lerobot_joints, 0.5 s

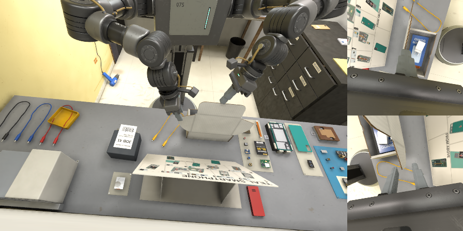R joints 105 25 -101 93 -63 15 -98, 581 -102 1056, 9 35 -93, 99 -17 3, 30. L joints 116 21 -107 95 -54 21 -110, 578 59 1132, 14 -40 -91, -96 16 -22, 0. Torso joints 765. Base. Camera 929 -205 1584, -54 12 -83, 11 99 7
{"right_j1.pos": 104.7, "right_j2.pos": 25.1, "right_j3.pos": -101.1, "right_j4.pos": 93.1, "right_j5.pos": -63.1, "right_j6.pos": 15.0, "right_j7.pos": -98.1, "right_grip.pos": 28, "left_j1.pos": 116.4, "left_j2.pos": 21.5, "left_j3.pos": -107.0, "left_j4.pos": 94.8, "left_j5.pos": -54.0, "left_j6.pos": 21.3, "left_j7.pos": -110.0, "left_grip.pos": 0, "t1.pos": 765.2, "forward.pos": 0.0, "left.pos": 0.0, "turn_left.pos": 0.0}

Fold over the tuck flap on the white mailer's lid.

{"right_j1.pos": 104.1, "right_j2.pos": 25.1, "right_j3.pos": -101.3, "right_j4.pos": 92.8, "right_j5.pos": -62.7, "right_j6.pos": 14.6, "right_j7.pos": -98.5, "right_grip.pos": 28, "left_j1.pos": 112.6, "left_j2.pos": 24.8, "left_j3.pos": -107.4, "left_j4.pos": 106.0, "left_j5.pos": -51.8, "left_j6.pos": 12.7, "left_j7.pos": -105.3, "left_grip.pos": 0, "t1.pos": 770.4, "forward.pos": 0.0, "left.pos": 0.0, "turn_left.pos": 0.0}
